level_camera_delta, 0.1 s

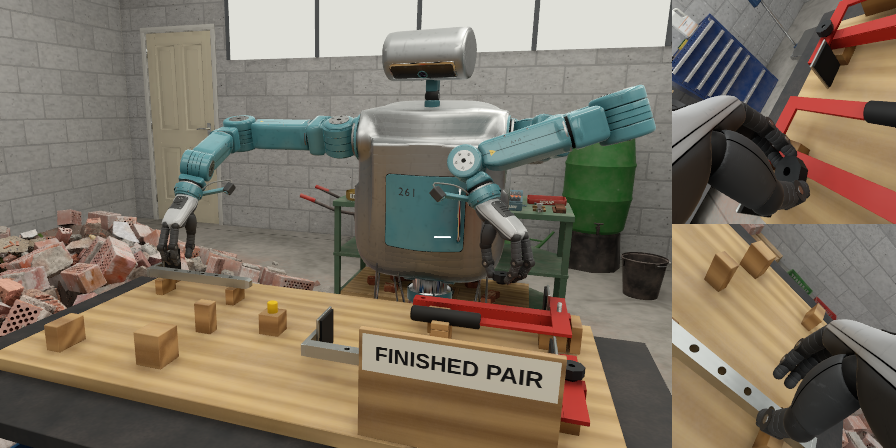R -351 327 1137, 0 100 0, -34 0 -94, 36, tips 15 22 124, 21 72 125, 4 73 125. L 310 298 925, -1 100 0, -63 0 78, 25, tips 15 -26 124, 22 -65 125, 4 -67 125. Base. Camera 1222, 0 22 98, 100 0 0

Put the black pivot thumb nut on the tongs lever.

R500499500500500500501t500500500i500500500m500500500 L544495484500481499485t500488497i499507498m501506498 B500500500
